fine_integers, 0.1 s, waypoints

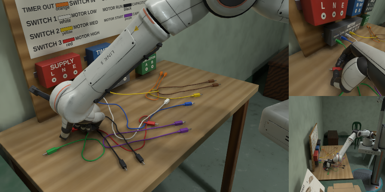R 582 597 -1, 34 33 -88, 70 -71 0, 1, tips 25 49 155, 26 82 157, 9 62 105, -14 57 94, -30 55 85. Base. Camera -145 654 497, 79 -37 -48, -44 -90 -4
58156,59726,-148,-26632,-10892,-6767,126,2470,4921,15461,2606,8184,15712,871,6171,10516,-1420,5694,9391,-3001,5545,8473,0,0,0

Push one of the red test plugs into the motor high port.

58160,59702,-288,-26634,-10876,-6776,0,2760,7010,14408,3014,6069,14447,871,6172,10018,-1420,5694,8992,-3001,5545,8073,8,-7,0
